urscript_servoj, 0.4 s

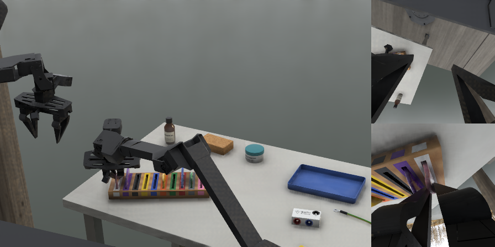R joints 65 47 56 -29 56 57, 404 67 52, 53 19 -83, -34 94 0, 5. L joints 55 0 89 -4 92 54, 275 186 223, 5 5 -100, 2 100 5, 66. Camera -889 -721 941, 82 36 -44, 38 -92 -5
servoj([1.1283, 0.8123, 0.9697, -0.5015, 0.9758, 0.9876]) # right
rq_move(236) # right
servoj([0.9611, -0.0002, 1.5508, -0.0655, 1.6068, 0.9338]) # left
rq_move(0) # left

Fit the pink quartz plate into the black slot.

servoj([1.1291, 0.7962, 0.9071, -0.4786, 1.0568, 0.9413]) # right
rq_move(255) # right
